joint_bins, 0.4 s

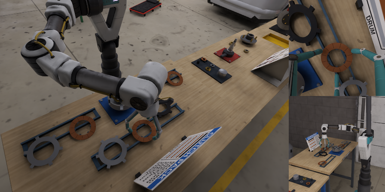R joints 90 34 -81 67 -96 94 -94, 664 -175 36, 0 0 -100, 60 -80 0, 102, tips 0 -57 200, 50 29 200, -50 29 200. Torso joints 303. Base. Camera 894 -400 621, -49 43 -76, 59 80 8

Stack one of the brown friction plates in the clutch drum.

126 128 128 128 127 126 128 149 128 128 128 127 128 128 128 128 128 128 128 128 128
